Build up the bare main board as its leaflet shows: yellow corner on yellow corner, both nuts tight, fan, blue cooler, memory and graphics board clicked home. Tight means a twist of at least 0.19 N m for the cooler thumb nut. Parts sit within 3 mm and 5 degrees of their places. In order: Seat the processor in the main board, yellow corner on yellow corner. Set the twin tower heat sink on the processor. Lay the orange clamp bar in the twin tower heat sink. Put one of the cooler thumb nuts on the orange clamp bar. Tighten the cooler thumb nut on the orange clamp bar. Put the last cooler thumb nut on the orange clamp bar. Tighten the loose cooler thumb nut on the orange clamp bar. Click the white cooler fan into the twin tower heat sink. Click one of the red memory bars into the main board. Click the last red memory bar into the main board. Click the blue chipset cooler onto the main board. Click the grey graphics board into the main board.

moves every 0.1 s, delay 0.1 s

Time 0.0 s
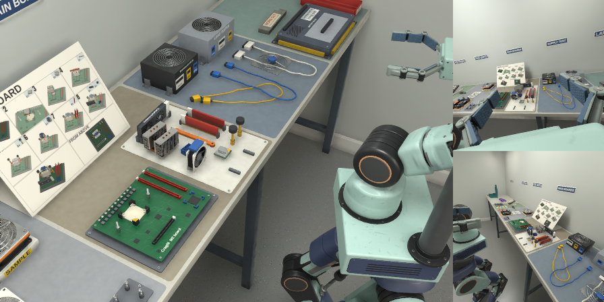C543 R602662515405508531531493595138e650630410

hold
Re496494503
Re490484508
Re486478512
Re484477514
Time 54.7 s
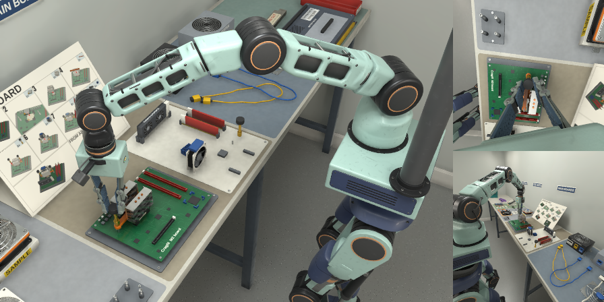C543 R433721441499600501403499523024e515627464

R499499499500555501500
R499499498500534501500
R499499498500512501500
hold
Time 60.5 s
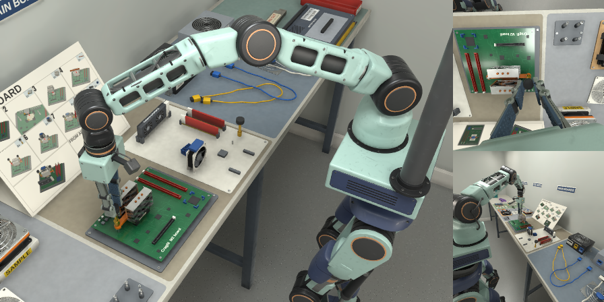C543 R433720441499600501463500407024e514628470

R500499499500558501500
R499499499500559501500
R499499499500559501500
R499499499500559501500
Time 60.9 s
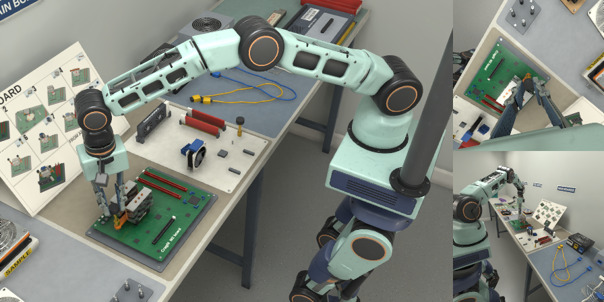C543 R433720441499600501405499468024e515627466

R499499499500559501500e503498494
R500499499500558501500
R500499499500554501500
R499499499500534501500
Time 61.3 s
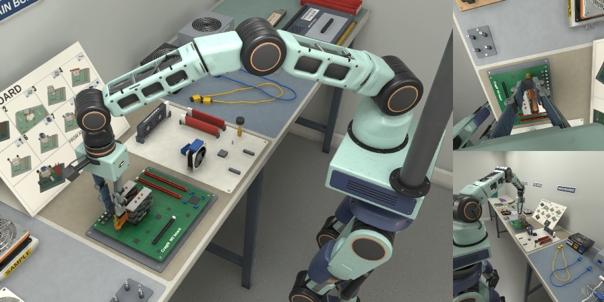C543 R433721441499600500415499553024e516627463

R499499499500513501500
hold
hold
R500499499500474501510
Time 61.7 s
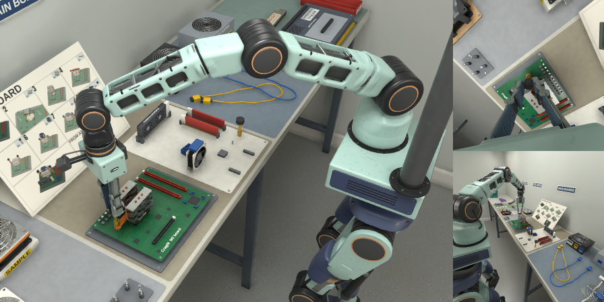C543 R433721441499600500436499577024e516627461

R500499499500449501509
R500500500501440500500
R500501501501440500500
R500501501500441500500
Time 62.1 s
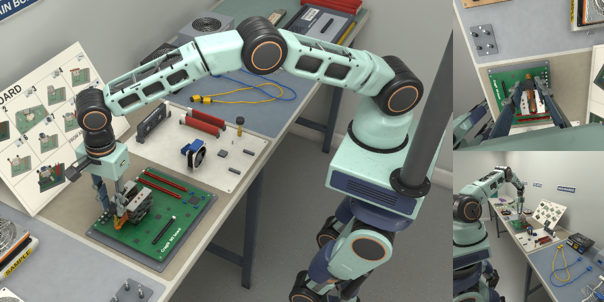C543 R433720440499600501404499528033e516627464

R500500501500440500500
R500500501500440500500
R500500500500441500500
R500500500501440500500
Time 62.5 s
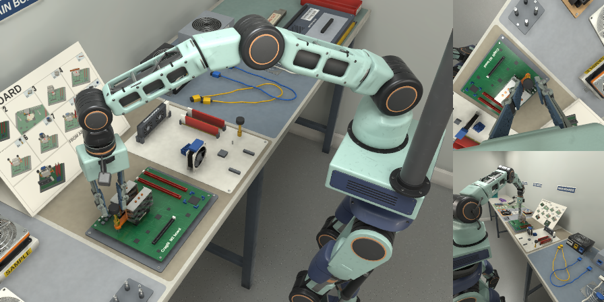C543 R433720441498600500418499443033e515627468

R500500500501440500500
R500500500500440499500
R500500501500441499500e496506512
R500500501500440500500
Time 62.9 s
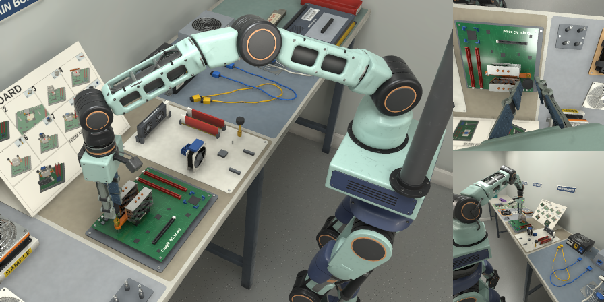C543 R433720441499600500493500400033e513628471

R500500500500440500500
R501500499501441500500
R500501500501441500500
R500500500500440500500
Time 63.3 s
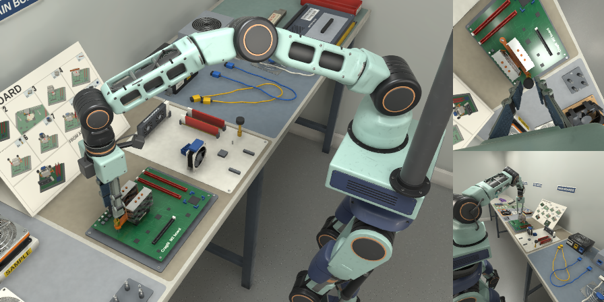C543 R433720441498600501573501432033e512630475

R500500501500440499500
R500500501500441499500
R500501500500440500500
R500500500500440500500e498506509
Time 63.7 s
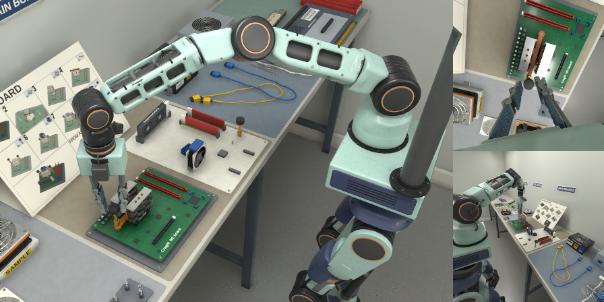C543 R433720441499600500599501514033e511632478

R500500500500440500500
R500500500500441500500
R500500500501441500500
R500500500500446500500
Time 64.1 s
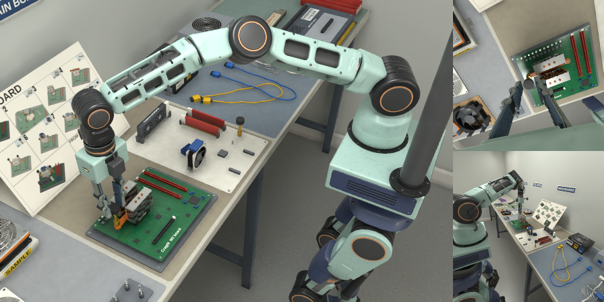C543 R433720441499600500551500586033e510635482

R500501499500458500479
R500500500500497500500
R500500500500534500500e501499499
R500499500500552500500
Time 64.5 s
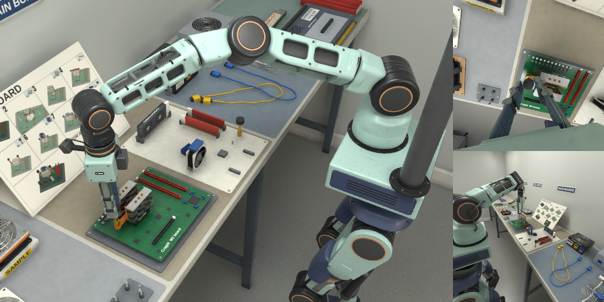C543 R433720441499600501504499600027e510636482

R500499500500557501500
R500499500500557501500
R500499500500556500500
R500499500500556500500
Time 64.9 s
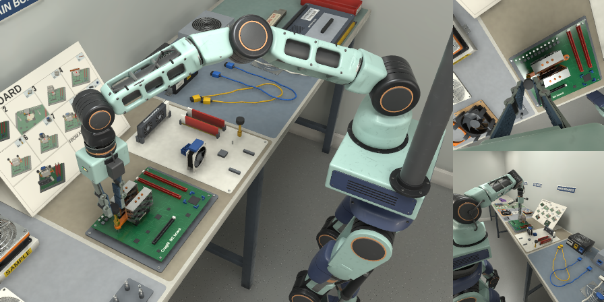C543 R433720441499600501574501567024e511634481

R500499500500556501500
R500499500500556501500
R500499500500556501500e502496497
R500499500500557501500
